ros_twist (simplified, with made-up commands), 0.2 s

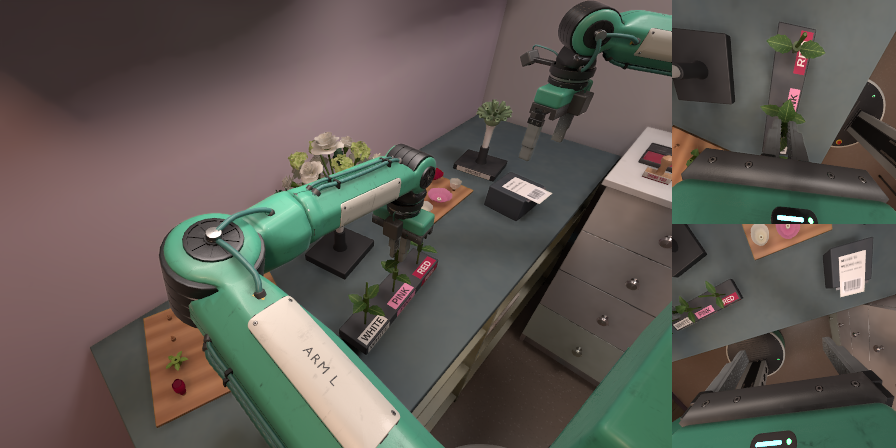R 450 -363 335, 0 0 -100, 0 -100 0, 110. L 526 -56 153, 0 0 -100, -97 -24 0, 10. Base. Camera 177 345 687, 62 -43 -65, -59 -80 -3

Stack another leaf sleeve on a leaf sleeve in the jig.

right_twist: {linear: {x: 0.000, y: 0.000, z: 0.000}, angular: {x: 0.00, y: 0.00, z: 0.00}}
right_gripper: {position: 0.110}
left_twist: {linear: {x: 0.000, y: -0.001, z: -0.087}, angular: {x: 0.00, y: 0.00, z: 0.00}}
left_gripper: {position: 0.007}
cmd_vel: {linear: {x: 0.000, y: 0.000}, angular: {z: 0.00}}
